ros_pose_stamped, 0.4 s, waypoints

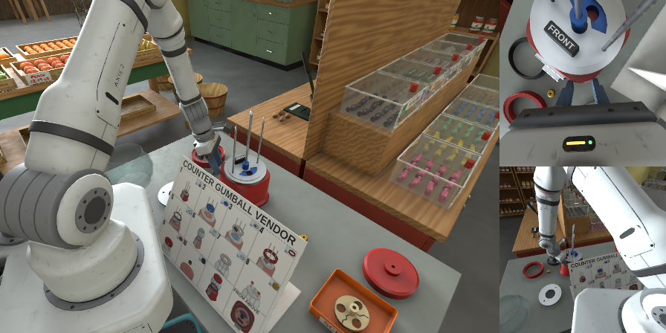R 406 340 135, 24 -16 -96, -55 -84 0, 35. Base. Camera 191 -361 722, 34 70 -63, 91 -42 2
pose: {position: {x: 0.4056, y: 0.3405, z: 0.1346}, orientation: {x: 0.948, y: -0.283, z: 0.137, w: 0.041}}
gripper: {position: 0.0352}
base: {forward: 0.0000, left: 0.0000, turn_left: 0.000}

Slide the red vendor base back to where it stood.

pose: {position: {x: 0.4290, y: 0.3203, z: 0.1345}, orientation: {x: 0.948, y: -0.282, z: 0.143, w: 0.044}}
gripper: {position: 0.0344}
base: {forward: 0.0002, left: 0.0000, turn_left: 0.000}
